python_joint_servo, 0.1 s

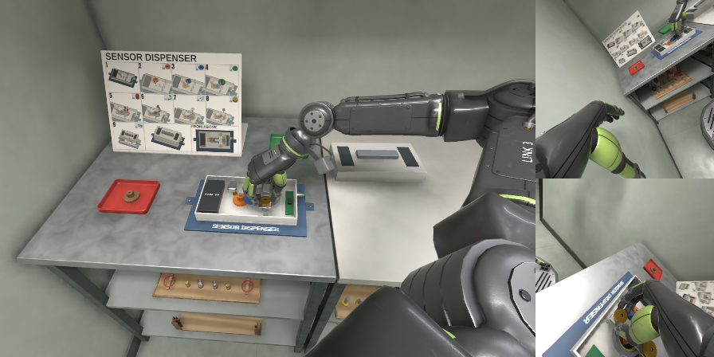R joints 103 76 -117 111 113 -45 -43, 411 -279 876, 1 0 -100, 43 90 1, 19, tips 15 30 124, 24 65 125, 6 64 126, -10 42 56, -22 42 51. L joints -19 69 71 122 106 -106 -8, 267 414 1075, 0 0 -100, -85 53 0, 96, tips 15 12 123, 21 -106 124, 4 -106 125, -13 -107 122, -28 -104 102. Torso joints 373. Base. Head -36 45. Camera 85 -48 1344, 57 -41 -71, -59 -81 0
right.servo_j([1.801, 1.332, -2.037, 1.937, 1.969, -0.789, -0.754])
right.gripper.move(0.019)
right.move_thumb(0.015, 0.030, 0.124)
right.move_index(0.024, 0.065, 0.125)
right.move_middle(0.006, 0.064, 0.126)
right.move_ring(-0.010, 0.042, 0.056)
right.move_little(-0.022, 0.042, 0.051)
left.servo_j([-0.332, 1.200, 1.232, 2.128, 1.855, -1.853, -0.134])
left.gripper.move(0.096)
left.move_thumb(0.015, 0.012, 0.123)
left.move_index(0.021, -0.106, 0.124)
left.move_middle(0.004, -0.106, 0.125)
left.move_ring(-0.013, -0.107, 0.122)
left.move_little(-0.028, -0.104, 0.102)
torso.move(0.373)
base.move(0.000, 0.000, 0.000)
head.move(-0.628, 0.788)

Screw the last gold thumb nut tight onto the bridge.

right.servo_j([1.835, 1.390, -2.072, 2.070, 1.617, -0.687, -0.203])
right.gripper.move(0.004)
right.move_thumb(0.015, 0.038, 0.122)
right.move_index(0.023, 0.061, 0.124)
right.move_middle(0.006, 0.059, 0.124)
right.move_little(-0.021, 0.041, 0.051)
head.move(-0.625, 0.788)
